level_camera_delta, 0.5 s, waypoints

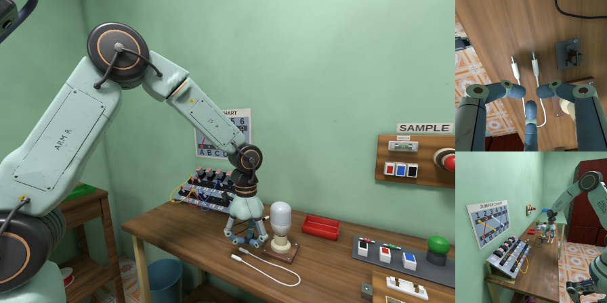R 40 368 527, 1 100 1, 98 -1 21, 18, tips 0 -17 133, 15 8 133, -15 8 133. Base. Camera 418, -1 19 98, 100 5 0

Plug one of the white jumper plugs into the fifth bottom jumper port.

R506507506500529500501t500500500i500500500m500500500 B499500500
